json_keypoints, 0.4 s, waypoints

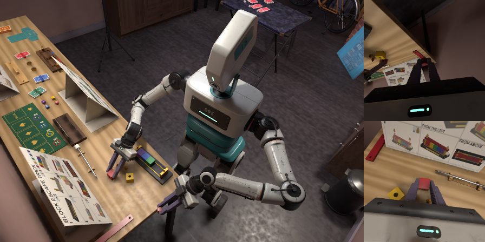R 530 -267 36, 63 -3 -78, -5 -100 0, 35. L 544 69 138, 59 -38 -71, 54 84 0, 21. Base. Camera 872 314 1192, -55 -34 -76, -61 79 8
{"right": {"points": [454.7, -263.0, 129.1, 531.4, -239.2, 35.8, 528.7, -294.1, 35.7]}, "left": {"points": [472.6, 114.2, 223.5, 554.9, 85.9, 138.4, 533.1, 51.8, 138.3]}, "base": [0.0, 0.0, 0.000]}

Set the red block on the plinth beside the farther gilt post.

{"right": {"points": [446.1, -256.9, 187.3, 518.1, -244.8, 91.6, 519.1, -264.8, 91.8]}, "left": {"points": [472.6, 114.2, 223.5, 549.4, 77.3, 138.4, 538.6, 60.4, 138.3]}, "base": [-0.2, 0.0, 0.000]}
